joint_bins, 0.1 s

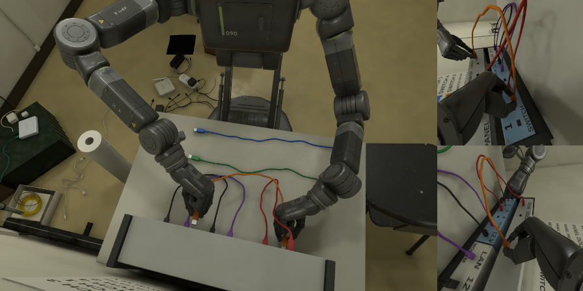R joints 109 31 -116 92 69 -19 -21, 631 -53 951, 72 -4 -69, 6 100 0, 3, tips 15 33 124, 16 57 125, 6 45 63, -10 42 56, -22 42 51. L joints 39 26 -18 84 67 -57 -102, 646 183 852, 81 -5 -59, 5 100 -1, 3, tips 15 -34 124, 16 -59 125, 7 -45 63, -10 -42 56, -22 -42 50. Torso joints 248. Camera 756 89 1653, -41 -15 -90, -17 98 -9

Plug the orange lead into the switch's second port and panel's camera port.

130 125 123 121 150 135 114 0 128 128 128 128 128 128 128 128 128 128 128 128 128 128 128 127 126 130 125 132 132 122 0 128 128 128 128 128 128 128 128 128 128 128 128 128 128 128 128
